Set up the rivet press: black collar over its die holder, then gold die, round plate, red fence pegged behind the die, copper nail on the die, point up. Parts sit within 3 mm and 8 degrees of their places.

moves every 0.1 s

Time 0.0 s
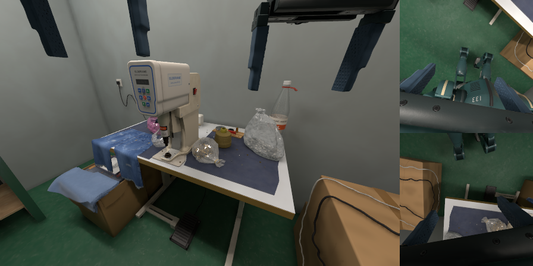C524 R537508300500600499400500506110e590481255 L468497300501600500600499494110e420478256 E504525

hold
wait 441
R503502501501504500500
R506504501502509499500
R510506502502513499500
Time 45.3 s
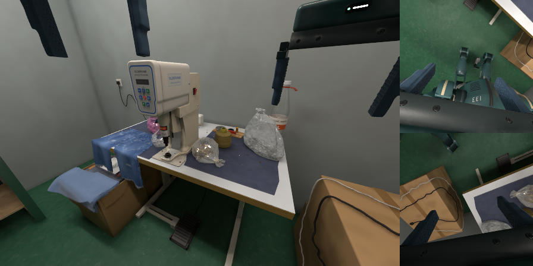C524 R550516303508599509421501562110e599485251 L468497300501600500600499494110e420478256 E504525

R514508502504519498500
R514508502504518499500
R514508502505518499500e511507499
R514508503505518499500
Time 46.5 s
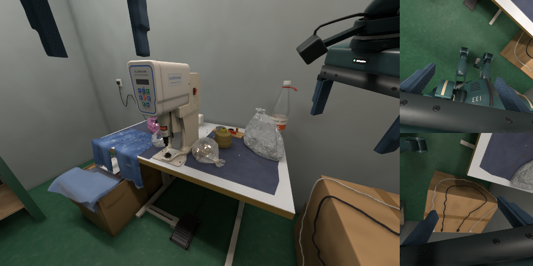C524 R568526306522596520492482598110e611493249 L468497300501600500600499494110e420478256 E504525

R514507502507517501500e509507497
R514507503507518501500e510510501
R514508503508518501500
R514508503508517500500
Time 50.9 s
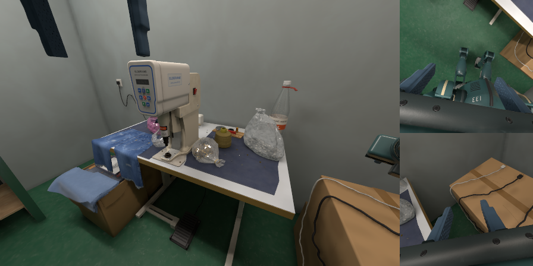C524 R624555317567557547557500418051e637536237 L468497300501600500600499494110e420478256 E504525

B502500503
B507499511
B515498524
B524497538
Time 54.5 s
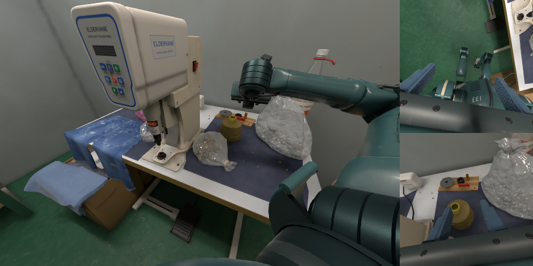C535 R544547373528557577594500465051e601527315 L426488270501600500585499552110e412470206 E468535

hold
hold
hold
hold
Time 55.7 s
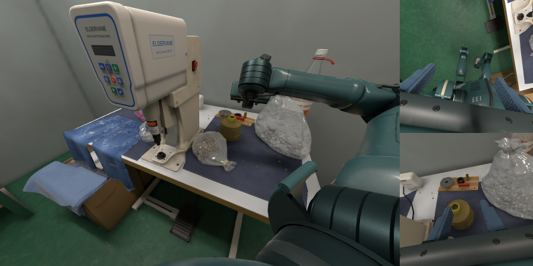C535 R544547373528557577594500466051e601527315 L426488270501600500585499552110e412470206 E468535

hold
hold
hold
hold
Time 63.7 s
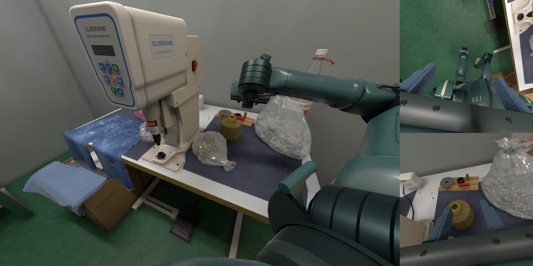C535 R544547373528557577594500466051e601527315 L426488270501600500585499552110e412470206 E468535

hold
hold
hold
hold
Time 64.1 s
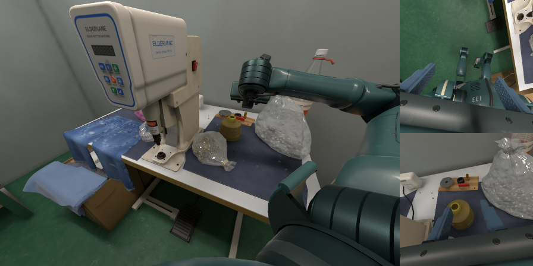C535 R544547373528557577594500466051e601527315 L426488270501600500585499552110e412470206 E468535

hold
hold
hold
hold
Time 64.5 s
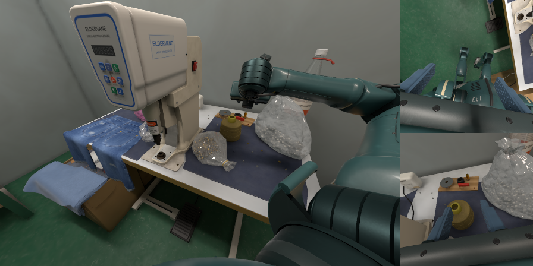C535 R544547373528557577594500466051e601527315 L426488270501600500585499552110e412470206 E468535

hold
hold
hold
hold
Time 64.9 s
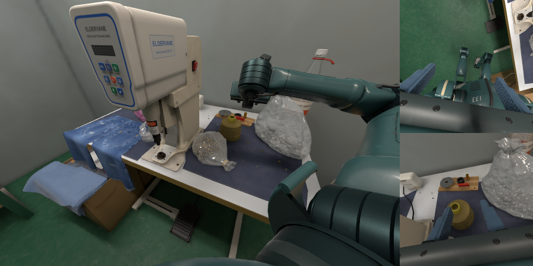C535 R544547373528557577594500466051e601527315 L426488270501600500585499552110e412470206 E468535

hold
hold
hold
hold
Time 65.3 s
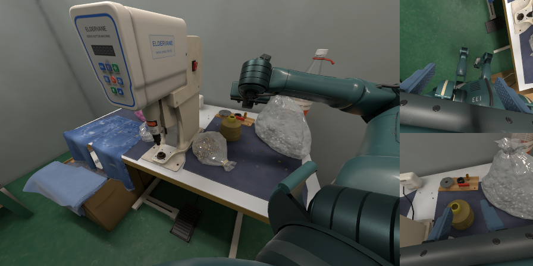C535 R544547373528557577594500466051e601527315 L426488270501600500585499552110e412470206 E468535

hold
hold
hold
hold
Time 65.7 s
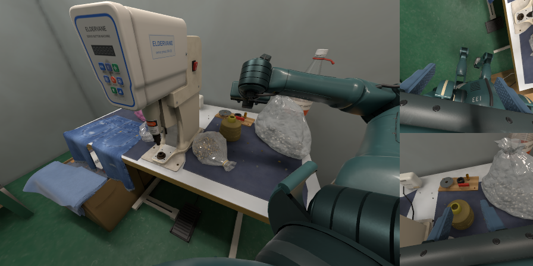C535 R544547373528557577594500466051e601527315 L426488270501600500585499552110e412470206 E468535

hold
hold
hold
hold
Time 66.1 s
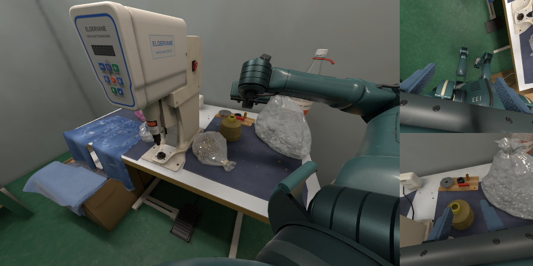C535 R544547373528557577594500466051e601527315 L426488270501600500585499552110e412470206 E468535

hold
hold
hold
hold
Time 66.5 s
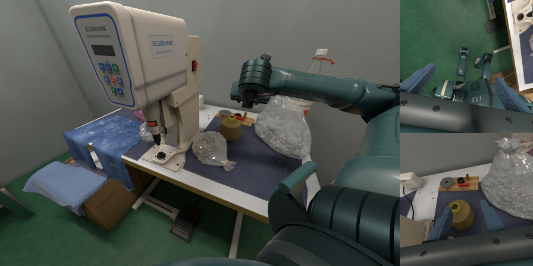C535 R544547373528557577594500466051e601527315 L426488270501600500585499552110e412470206 E468535

hold
hold
hold
hold
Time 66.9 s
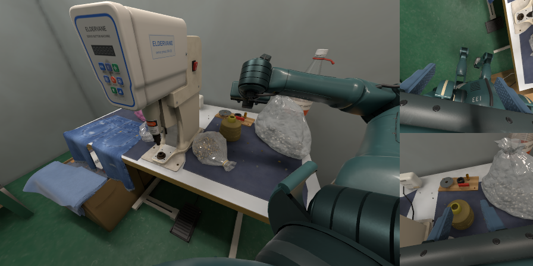C535 R544547373528557577594500466051e601527315 L426488270501600500585499552110e412470206 E468535

hold
hold
hold
hold
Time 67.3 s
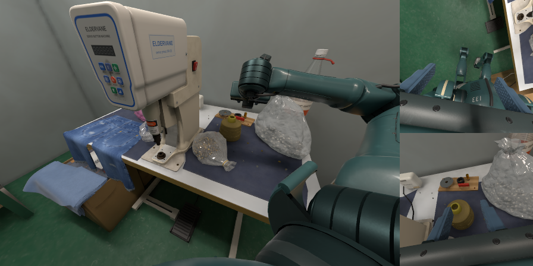C535 R544547373528557577594500466051e601527315 L426488270501600500585499552110e412470206 E468535

hold
hold
hold
hold
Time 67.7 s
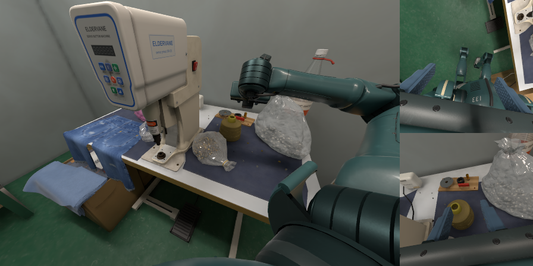C535 R544547373528557577594500466051e601527315 L426488270501600500585499552110e412470206 E468535

hold
hold
hold
hold
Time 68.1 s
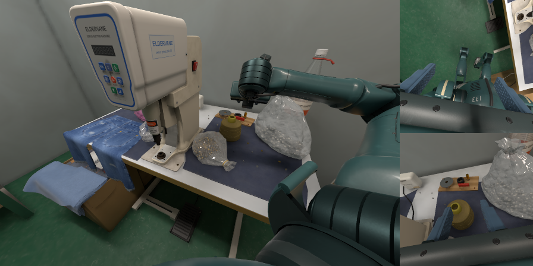C535 R544547373528557577594500466051e601527315 L426488270501600500585499552110e412470206 E468535

hold
hold
hold
hold
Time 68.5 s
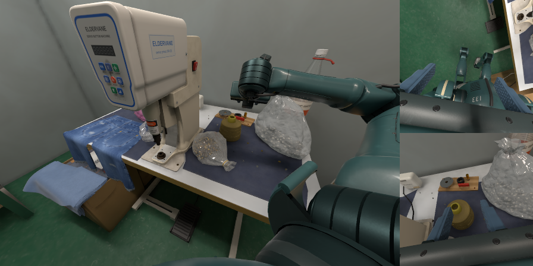C535 R544547373528557577594500466051e601527315 L426488270501600500585499552110e412470206 E468535

hold
hold
hold
hold
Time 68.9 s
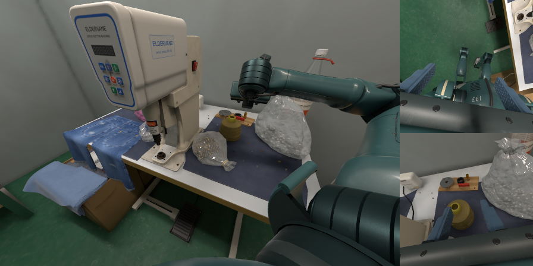C535 R544547373528557577594500466051e601527315 L426488270501600500585499552110e412470206 E468535

hold
hold
hold
hold
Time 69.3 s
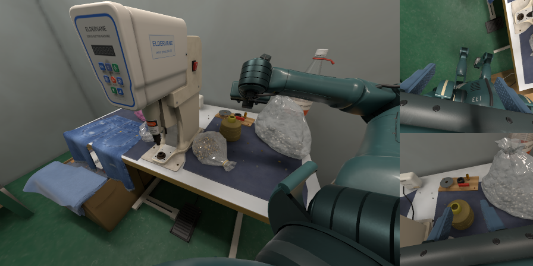C535 R544547373528557577594500466051e601527315 L426488270501600500585499552110e412470206 E468535

hold
hold
hold
hold
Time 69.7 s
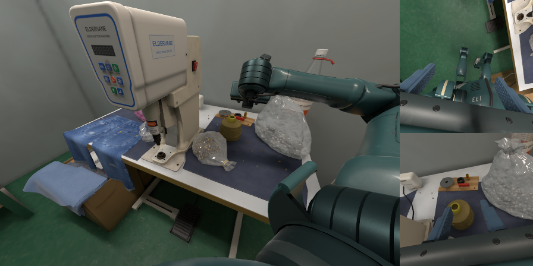C535 R544547373528557577594500466051e601527315 L426488270501600500585499552110e412470206 E468535

hold
hold
hold
hold
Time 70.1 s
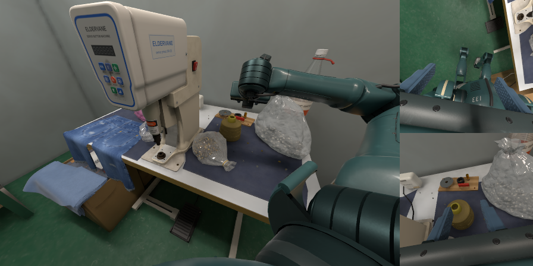C535 R544547373528557577594500466051e601527315 L426488270501600500585499552110e412470206 E468535

hold
hold
hold
hold
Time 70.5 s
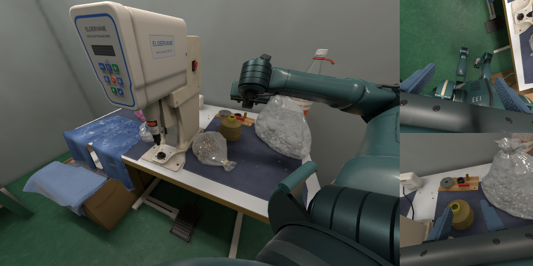C535 R544547373528557577594500466051e601527315 L426488270501600500585499552110e412470206 E468535

hold
hold
hold
hold
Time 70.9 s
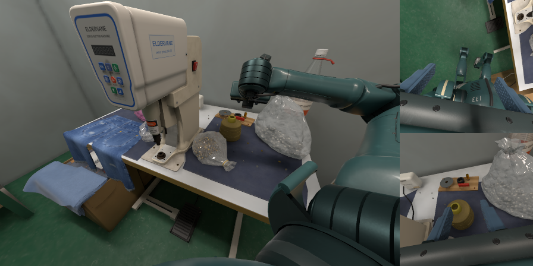C535 R544547373528557577594500466051e601527315 L426488270501600500585499552110e412470206 E468535

hold
hold
hold
hold
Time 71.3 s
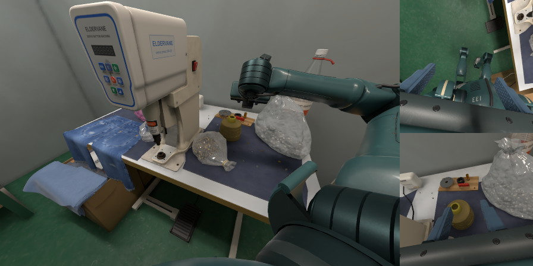C535 R544547373528557577594500466051e601527315 L426488270501600500585499552110e412470206 E468535

hold
hold
hold
hold
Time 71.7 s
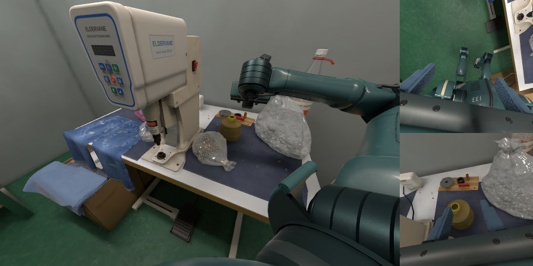C535 R544547373528557577594500466051e601527315 L426488270501600500585499552110e412470206 E468535

hold
hold
hold
hold
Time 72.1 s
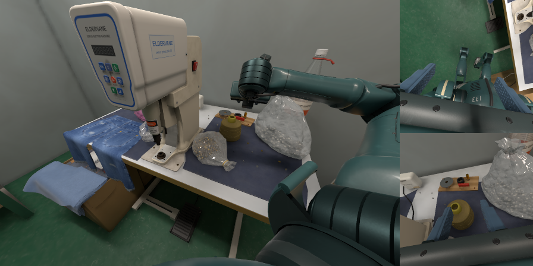C535 R544547373528557577594500466051e601527315 L426488270501600500585499552110e412470206 E468535

hold
hold
hold
hold
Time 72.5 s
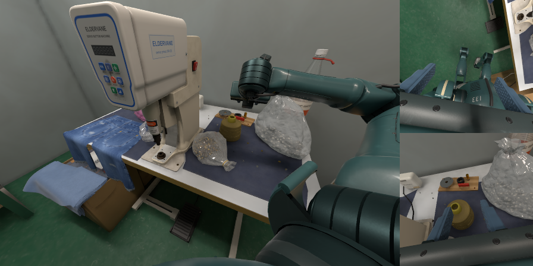C535 R544547373528557577594500466051e601527315 L426488270501600500585499552110e412470206 E468535

hold
hold
hold
hold
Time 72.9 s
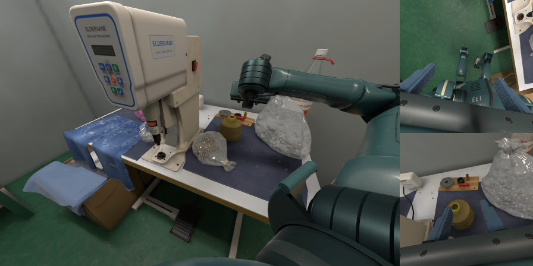C535 R544547373528557577594500466051e601527315 L426488270501600500585499552110e412470206 E468535

hold
hold
hold
hold
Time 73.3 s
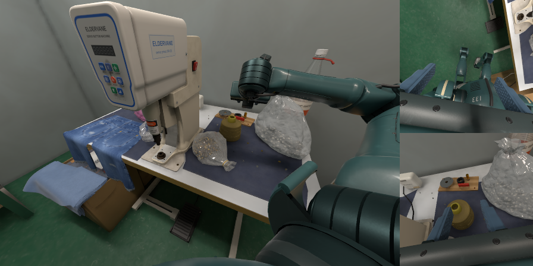C535 R544547373528557577594500466051e601527315 L426488270501600500585499552110e412470206 E468535

hold
hold
hold
hold
